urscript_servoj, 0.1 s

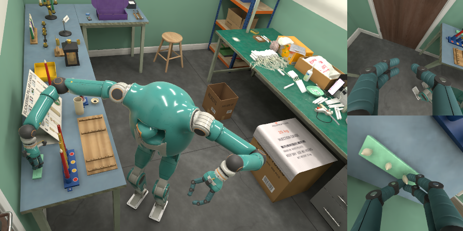R joints 49 88 -45 88 -88 64 109, 483 -497 45, 14 6 -99, 12 99 8, 0, tips 0 -9 145, 12 11 147, -12 2 144. L joints 1 71 45 132 -82 78 -84, 387 338 277, 53 -44 -73, -51 -85 14, 24, tips 0 21 145, 12 -20 146, -12 -20 146. Torso joints 436. Base. Camera 989 353 1260, -71 -20 -67, -40 91 14
servoj([0.8509, 1.5347, -0.7864, 1.5282, -1.5388, 1.1124, 1.9021]) # right
rq_move(255) # right
set_thumb([0.000, -0.009, 0.145]) # right
set_index([0.012, 0.011, 0.147]) # right
set_middle([-0.012, 0.002, 0.144]) # right
servoj([0.0167, 1.2426, 0.7923, 2.3057, -1.4278, 1.3626, -1.4619]) # left
rq_move(207) # left
set_thumb([0.000, 0.021, 0.145]) # left
set_index([0.012, -0.020, 0.146]) # left
set_middle([-0.012, -0.020, 0.146]) # left
set_torso([0.436])
set_base([0.000, 0.000, 0.0000])

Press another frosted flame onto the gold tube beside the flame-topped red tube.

servoj([0.8895, 1.5719, -0.7679, 1.5644, -1.5225, 1.1749, 1.9451]) # right
set_thumb([0.000, -0.002, 0.142]) # right
set_index([0.012, 0.000, 0.143]) # right
set_middle([-0.012, 0.001, 0.144]) # right
set_base([0.000, 0.000, -0.0001])
